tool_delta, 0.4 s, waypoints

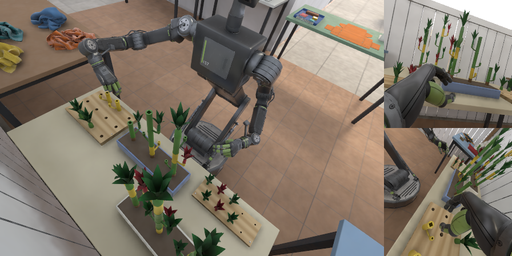R -319 704 751, 3 100 1, 73 -2 -68, 37, tips 15 21 125, 24 73 126, 7 73 125, -10 41 66, -22 39 60. L 225 798 507, -94 35 4, 25 56 79, 28, tips 14 -25 125, 24 -68 125, 6 -69 125, -10 -41 66, -21 -40 59. Base. Camera 872, 10 79 61, 99 -13 0

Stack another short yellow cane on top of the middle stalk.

R502485575501497494500t500500500i500500500m500500500r500500500l500500500 L500500500500500500501t500500500i500500500m500499500r500500500l500500500 B500500500
